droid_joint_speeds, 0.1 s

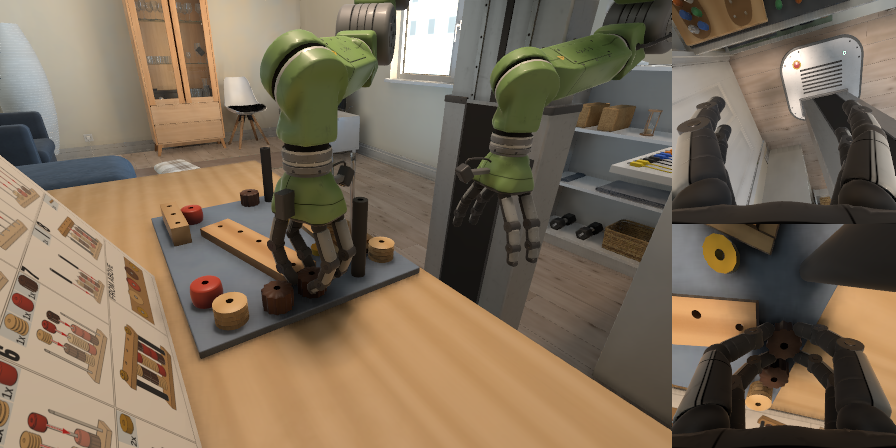R joints -42 32 10 44 147 104 76, 478 157 821, 0 0 -100, -39 92 0, 19, tips 19 -17 145, 18 18 145, -18 17 145, -18 -17 145. L joints -2 -64 23 122 29 -96 107, 141 197 808, 0 0 -100, -26 -97 0, 126, tips 18 74 147, 18 -74 147, -18 -74 147, -18 74 147. Torso joints 784. Base. Camera 665 528 1095, -47 -77 -43, -85 52 0

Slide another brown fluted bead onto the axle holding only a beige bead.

[-0.01, -0.44, 0.58, 0.47, -0.43, 0.87, -0.58, 0.97, 0.000, 0.000, 0.000, 0.000, 0.000, 0.000, 0.000, 0.000, 0.000, 0.000, 0.000, 0.000, -0.03, -0.01, 0.00, 0.00, -0.01, 0.01, 0.03, 0.00, 0.000, 0.000, 0.000, 0.000, 0.000, 0.000, 0.000, 0.000, 0.000, 0.000, 0.000, 0.000, 0.000, 0.000, 0.000, 0.00]
